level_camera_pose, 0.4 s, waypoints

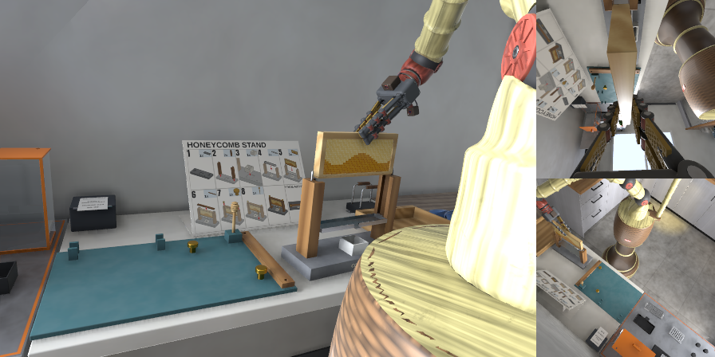R 248 78 890, -61 71 -35, 48 -1 -88, 22. Base. Camera 1272, 2 24 97, 100 -7 0
R562520472439571465548499412022 B500500500

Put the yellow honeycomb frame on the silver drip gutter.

R562522472439571465548499412000
